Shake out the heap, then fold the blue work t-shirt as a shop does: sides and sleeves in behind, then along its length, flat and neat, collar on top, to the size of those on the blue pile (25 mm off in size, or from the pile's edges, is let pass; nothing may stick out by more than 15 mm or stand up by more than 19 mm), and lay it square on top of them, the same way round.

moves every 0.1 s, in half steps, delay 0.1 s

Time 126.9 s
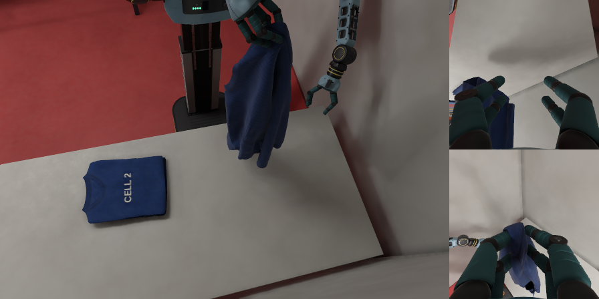C568 R536633377570556456447500415000t517492632i519507632m481507632r481495632e432627434 L613768410476576440585486449060t519538631i519462631m481462631r481538631e620687510

Re500500500 L490536443446484495500e498544462
L452532465443500510500e494554472
L420532493448516527500e491558481
L392534525457530541500e489560491
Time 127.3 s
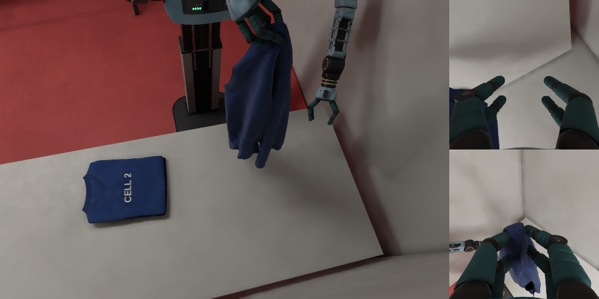C568 R536633376570556456447500415000t517492632i519507632m481507632r481495632e432627435 L615775400490560420588469465060t519538631i519462631m481462631r481538631e620692503

L374540556471542550500e488554495
L371542580487546551500e488550501
L378542590497546548500e488544505
L398536588505542540500e490534505
